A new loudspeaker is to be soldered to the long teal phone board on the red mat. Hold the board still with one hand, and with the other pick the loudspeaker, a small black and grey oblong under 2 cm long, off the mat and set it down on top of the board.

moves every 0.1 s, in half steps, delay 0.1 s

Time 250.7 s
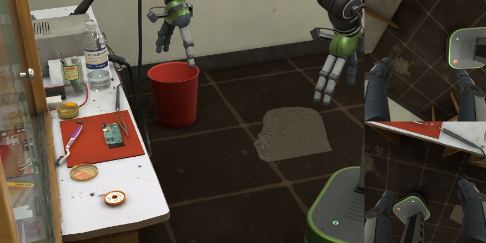C528 R488646626492600495446500584126t500425646i512574647m488574647e567577660 L583646562489599499564508577126t500575645i512426647m488426647e653570587

R502498500 L502498500
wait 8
Rt500501500i500499500m500499500 L502498502500500502500
R496498498498504506500t500509500i500491500m500491500 L490498503502494506500
R486498495497506510500t500512500i500488500m500488500 L476496506503488514500
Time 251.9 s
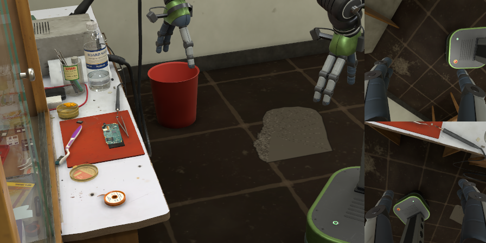C528 R488646626493600495446500584126t500425646i512573647m488573647e567577660 L582646562489599499564507577126t500575645i512426647m488426647e653570587

R474500492495512518500t500511500i500489500m500489500 L457494511506478522500
R463500487493514522500t500510499i500490499m500490499 L445490514508472529500
R457502485490518525500t500511500i500489500m500489500 L435490516510468533500
R453502483490520529500t500511500i500489500m500489500 L431490515512468537500
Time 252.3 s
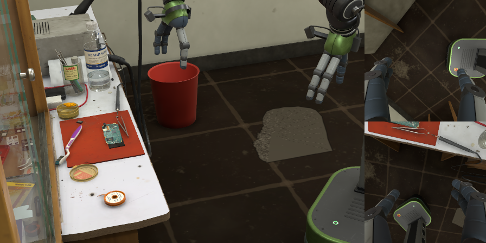C528 R484646625485599493450498587104t500439646i512560647m488560647e568578660 L576645563479598500555511583126t500575645i512426647m488426647e653571588

R451502483490520529500t500512500i500488500m500488500 L429490515512468537500
R451502483492520532500t500511497i500489496m500489496 L429490515512468537500
R451502483490520529500t500511493i500489492m500489492 L429490515512468537500
R453504483490520529500t500512486i500487485m500487485 L429492517512466537500
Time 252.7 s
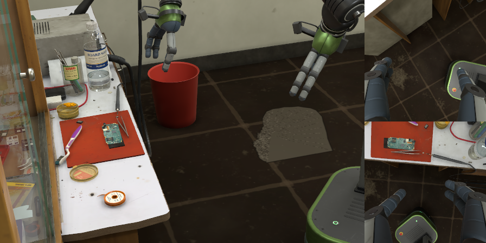C528 R475647622468594491461496592076t500453645i512546646m488546646e570578660 L563643566460592501536515592126t500575645i512426647m488426647e655572588

R451504483490520531500t500512486i500488487m500488487 L431492517510466537500
R451504483490520531500t500511490i500489491m500489491 L431490517510466537500
R451504483490520531500t500511496i500490497m500490497 L431490517510468537500
R451502483490520529500t500510499i500489499m500489499 L429490517512468537500
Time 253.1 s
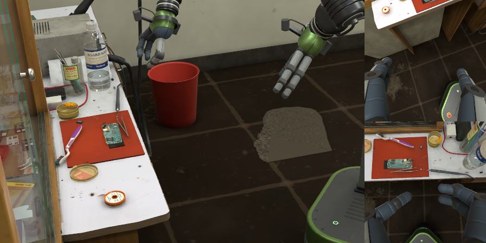C528 R465648618450586490474496596043t500469630i512529631m488529631e571579659 L549642569441580496512514598126t500575645i512426647m488426647e656573591

R451502483490520529500t500512500i500488500m500488500 L429492519512468537500
R451502481490520529500t500503499i500498500m500498500 L427490519509466539500
R455504483492518528500t500508496i500494498m500494498 L429492517510468537500
R459502485492518526500t500503500i500499500m500499500 L433492517510470535500
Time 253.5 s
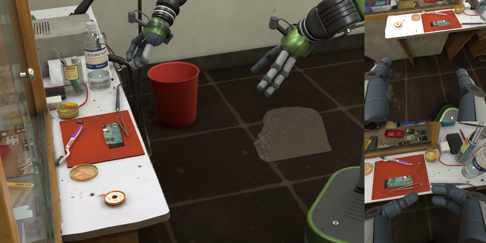C528 R457648616437577492484497599022t500479630i512519631m488519631e569578658 L538641571428569489493509599126t500575645i512426647m488426647e654572592

R469502490495514522500t500507497i500494498m500494498 L445492514508474529500
R477500490495510516500t500500502i500498501m500498501 L459494511506480522500
R488500495497506510500t500503499i500497499m500497499 L478496506503488514500
Rt500508496i500494497m500494497
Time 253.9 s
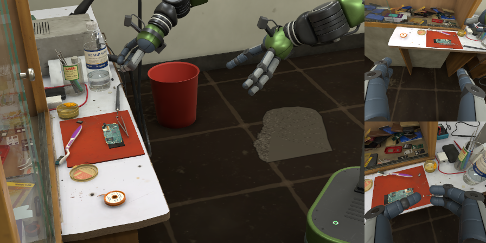C528 R450649613427568495493500600014t500484627i512515629m488515629e567577656 L527639573420557480476501597126t500575645i512426647m488426647e650570593

Rt500501500i500499500m500499500
Rt500497503i500502502m500502502 L504496500
Rt500495504
hold
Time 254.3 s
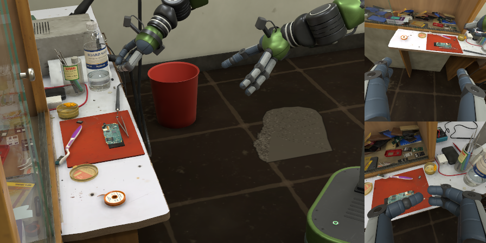C528 R449649613426567496495500600012t500485628i512514630m488514630e566577656 L526639573419554478474500597126t500575645i512426647m488426647e649570594

hold
hold
R506494502 L506496502
hold
hold
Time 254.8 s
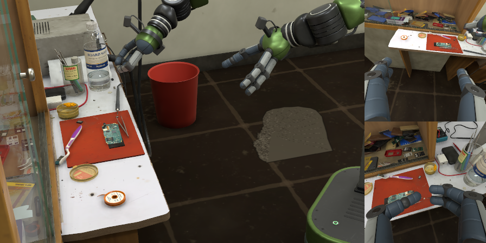C528 R450649613426567496495500600014t500484630i512515631m488515631e567577656 L526639573419554479474500597126t500575645i512426647m488426647e649570594

L504496500
hold
hold
R502496500 L502496500
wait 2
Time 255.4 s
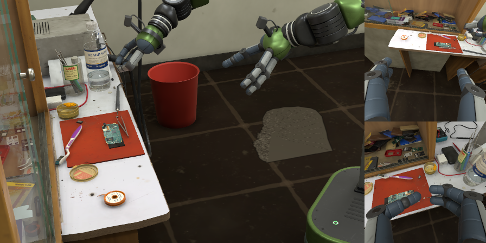C528 R450649613426567496495500600014t500484630i512515631m488515631e567577656 L526639573419554479474500597126t500575645i512426647m488426647e649570594

Re500510500 Le504512502
hold
Re504520500 Le508524505
Re506520500 Le508524503
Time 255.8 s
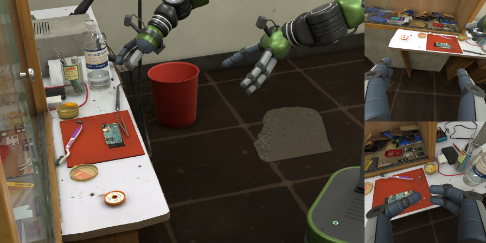C528 R450649613426567496495500600014t500484630i512515631m488515631e567579656 L526639573419554478474500597126t500575645i512426647m488426647e650572594

Re506526502 Le510530505
R504496500e508528503 Le510530505
Re508530503 Le510534505
Re508532503 Le510536505
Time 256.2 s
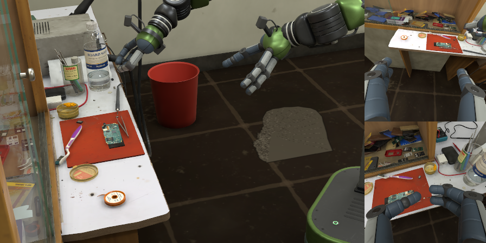C528 R450649613426567496495500600014t500484630i512515631m488515631e569583657 L526639573419554479474500597126t500575645i512426647m488426647e652577595

Re506534502 Le512538505
R502496500e508538503 Le512542505
Re508540503 Le510544505
Re508544503 L502496500e510546505
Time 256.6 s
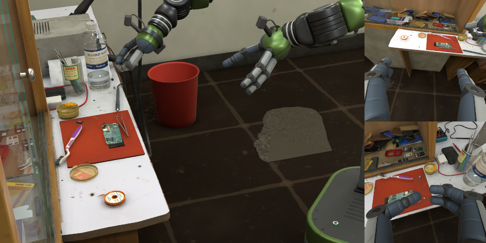C528 R450648613426567496495500600014t500484630i512515631m488515631e571590657 L526639573419554479474500597126t500575645i512426647m488426647e655584596

Re506544502 Le510548505
Re506548502 Le508550503
Re504550502 Le508552503
Re504550500 Le506552502
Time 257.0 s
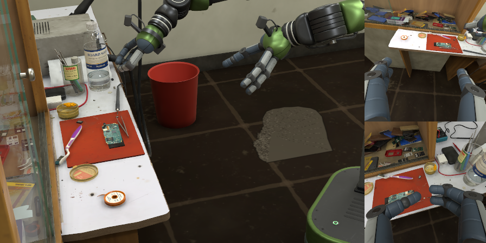C528 R450649613426567496495500600014t500484630i512515631m488515631e572595658 L526639573419554479474500597126t500575645i512426647m488426647e656591596

Re504552500 Le506554502
Re502554500 Le504554502
Re500554500 Le502556502
Re500554500 Le502556500
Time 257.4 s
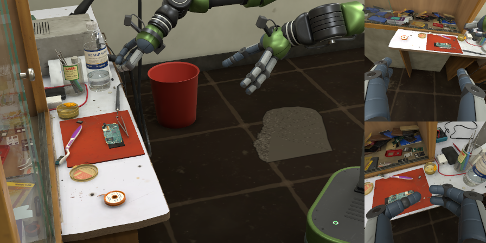C528 R450648613426567496495500600014t500484630i512515631m488515631e573604658 L526639573419554479474500597126t500575645i512426647m488426647e657600596

Re498554500 Le500554500
Re496554500 Le498554500
Re494554498 Le496554500
Re494554498 Le496554500
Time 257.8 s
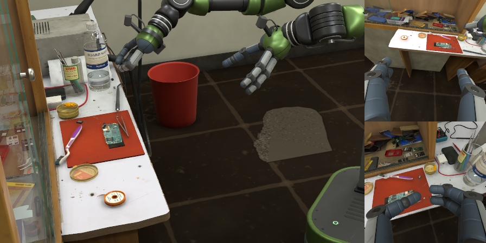C528 R450648613426567496495500600014t500484630i512515631m488515631e573616658 L526639573419554479474500597126t500575645i512426647m488426647e658611597

Re492552497 Le494552498
Re492550497 Le492550497
Re490550497 Le492548497
Re488550497 Le490548497
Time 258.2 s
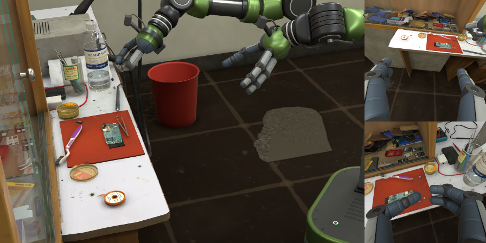C528 R450648613426567496495500600014t500484630i512515631m488515631e572624658 L526639573419554479474500597126t500575645i512426647m488426647e657620596

Re488550497 Le490548497
Re486548495 Le488548497
Re486548495 Le488546497
Re484548495 Le486546495
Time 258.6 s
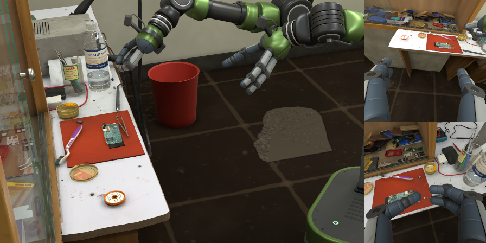C528 R450648613426567496495500600014t500484630i512515631m488515631e571633657 L526639573419554479474500597126t500575645i512426647m488426647e656628596

Re484548495 Le486546495
Re482548495 Le484546495
Re480546495 Le484546495
Re480546495 Le482544495
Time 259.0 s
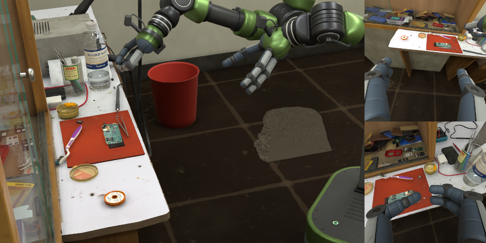C528 R450648613426567496495500600014t500484630i512515631m488515631e568641657 L526639573419554479474500597126t500575645i512426647m488426647e654636595

Re480546495 Le482544495
Re478546493 Le480544495
Re476546492 Le480544495
Re476544492 Le478542493
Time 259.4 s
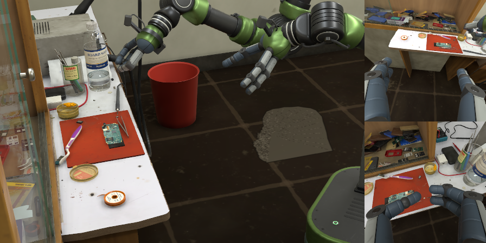C528 R450648613426567496495500600014t500484630i512515631m488515631e566647656 L526639573419554478474500597126t500575645i512426647m488426647e652642594

Re476542492 Le478540493
Re476542492 Le478540493
Re474542492 Le478540493
Re474542492 Le476540492
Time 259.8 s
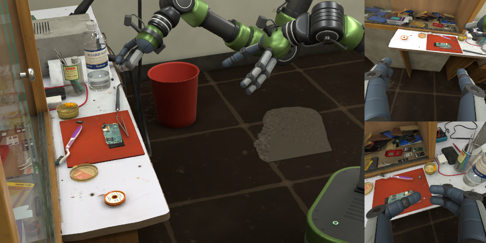C528 R450648613426567496495500600014t500484630i512515631m488515631e561656654 L526639573419554478474500597126t500575645i512426647m488426647e647650593

Re474538492 Le478536493
Re476534492 Le478532495
R502498502e478528493 Le482526495
Re480526495 Le482524495
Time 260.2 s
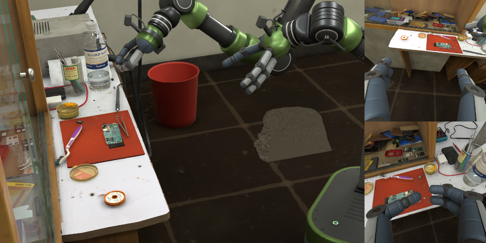C528 R450648613426567496495500600014t500484630i512515631m488515631e557662653 L526639573419554479474500597126t500575645i512426647m488426647e644656592

Re482522495 Le484522495
Re482522495 Le486520495
R502498500e484518495 Le486518497
Re486516495 L502500500e488516497
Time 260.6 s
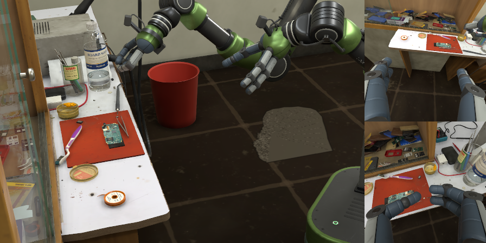C528 R450648613426567496495500600014t500484630i512515631m488515631e555665653 L526639573419554479474500597126t500575645i512426647m488426647e642659591

Re488514495 Le490514497
hold
Re490510497 Le492510497
hold
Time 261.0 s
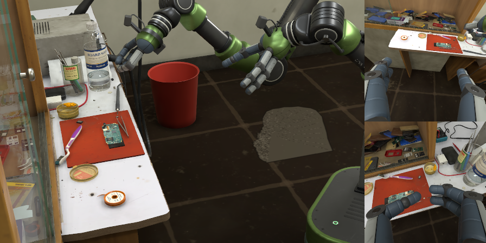C528 R450649613426567496495500600014t500484630i512515631m488515631e553667652 L526639573419554478474500597126t500575645i512426647m488426647e640661591

L504500502
Re496506498 Le496504500
hold
hold
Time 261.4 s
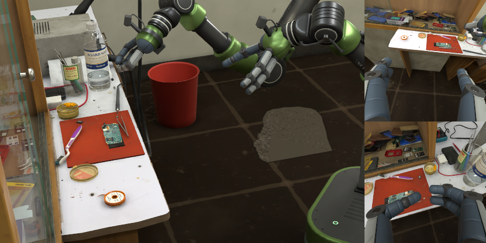C528 R450649613426567496495500600014t500484630i512515631m488515631e552669652 L526639573419554478474500597126t500575645i512426647m488426647e640663590

L502498500
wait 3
L502498500
Re496504498 Le494502500
hold
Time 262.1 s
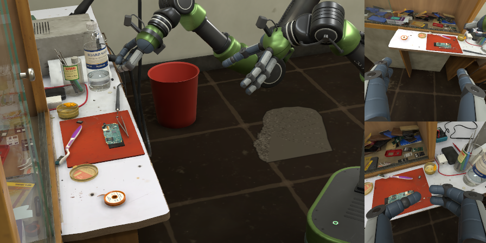C528 R450649613426567496495500600014t500484630i512515631m488515631e552669652 L526639573419554479474500597126t500575645i512426647m488426647e640663590

Re488510495 Le490510497
R502496500e486512495 Le488512497
Re484516495 Le486514495
Re482516495 Le484514495
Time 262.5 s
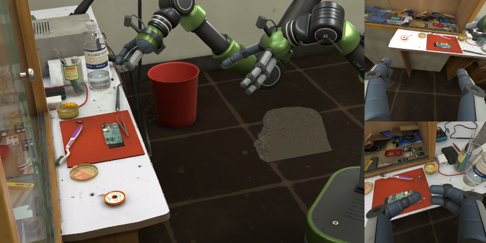C528 R450649613426567496495500600014t500484630i512515631m488515631e550671651 L526639573419554478474500597126t500575645i512426647m488426647e638665590

Re480518495 L504496500e484516495
Re478520493 Le480518495
Re476520492 Le480520495
Re474522492 Le478520493
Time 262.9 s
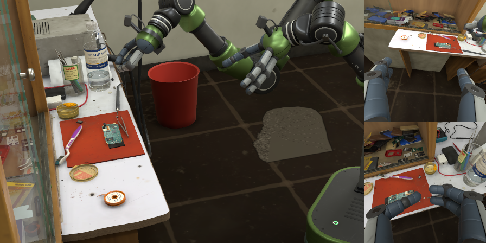C528 R450649613426567496495500600014t500484630i512515631m488515631e547674650 L526639573419554478474500597126t500575645i512426647m488426647e635668589

Re472522492 Le476520492
Re471524490 Le474522492
R504496500e469524490 Le474522492
Re469524490 Le472522492
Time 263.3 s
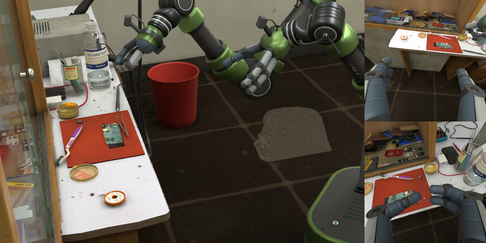C528 R450649613426567496495500600014t500484630i512515631m488515631e544677649 L526639573419554478474500597126t500575645i512426647m488426647e633671588

Re469522490 Le472522492
Re469522490 Le472520492
R502496502e469520490 Le472520492
Re469520490 Le472520492
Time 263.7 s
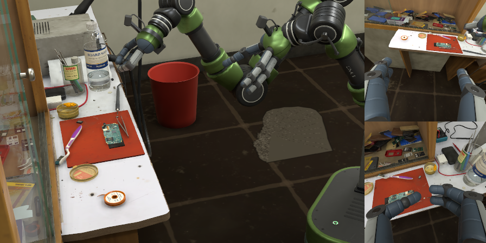C528 R450648613426567496495500600014t500484630i512515631m488515631e537682647 L526639573419554478474500597126t500575645i512426647m488426647e627675586

Re469520490 Le472518492
Re469520490 Le474518492
Re471518490 Le474516492
Re471516490 Le474516492
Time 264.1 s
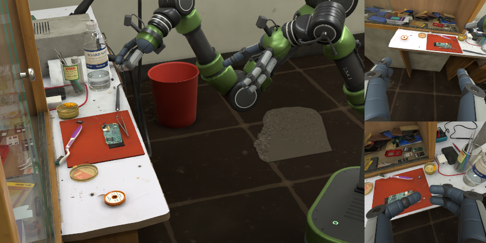C528 R450648613426567496495500600014t500484630i512515631m488515631e534684646 L526639573419554478474500597126t500575645i512426647m488426647e624678585

Re471516490 Le474516492
Re471516490 Le474516492
Re473516490 Le474514492
Re473514490 Le476514492
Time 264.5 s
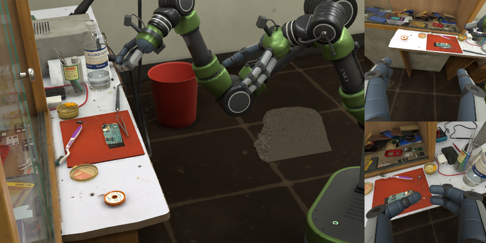C528 R450648613426567496495500600014t500484630i512515631m488515631e527688644 L526639573419554479474500597126t500575645i512426647m488426647e619681583

Re475514490 Le478512495
R502498500e476512492 Le478512495
Re476512492 Le480510495
Re478512493 Le480510495
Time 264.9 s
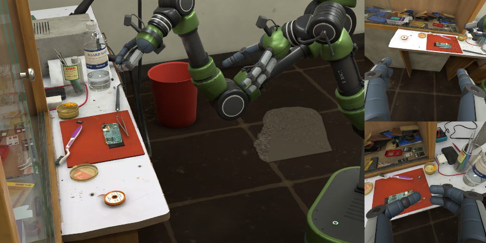C528 R450648613426567496495500600014t500484630i512515631m488515631e523690643 L526639573419554479474500597126t500575645i512426647m488426647e616683582

Re478512493 Le482510495
Re478510493 Le482510495
Re480510493 Le484508495
Re484508495 Le486508497
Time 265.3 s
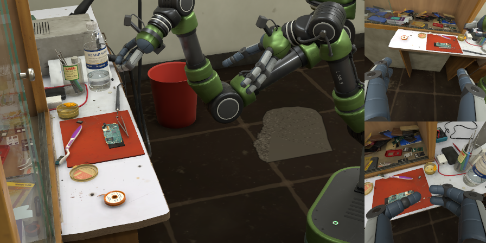C528 R450648613426567496495500600014t500484630i512515631m488515631e519691642 L526639573419554479474500597126t500575645i512426647m488426647e613685581

Re488508495 L502500500e490506497
R504498500e490506495 Le492506499
Re492506497 Le492506499
hold
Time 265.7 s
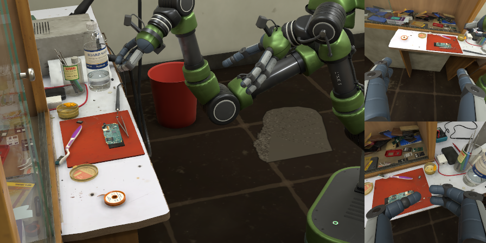C528 R450648613426567496495500600014t500484630i512515631m488515631e518692641 L526639573419554478474500597126t500575645i512426647m488426647e611686581

Re494504498 Le496504500
hold
R502500502
hold
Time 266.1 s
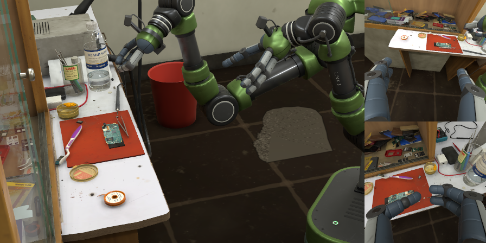C528 R450649613426567496495500600014t500484630i512515631m488515631e517692641 L526639573419554478474500597126t500575645i512426647m488426647e611686580

hold
hold
R490508495500504496500 L482510499494496504500
R477518490501508492500 L460518495489490507500
R457534483501514484500 L431534489481484513500
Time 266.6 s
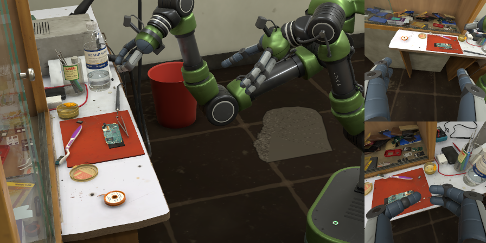C528 R448650613427568497497500600014t500484630i512515631m488515631e517692641 L523640573418552476473502596126t500575645i512426647m488426647e610687582

R445544478501518480500 L409542486477482518500
R436552476502522476500 L395550483472478522500
R430558473502524474500 L385554482468476524500
R432558475502526474500 L385556482466476526500
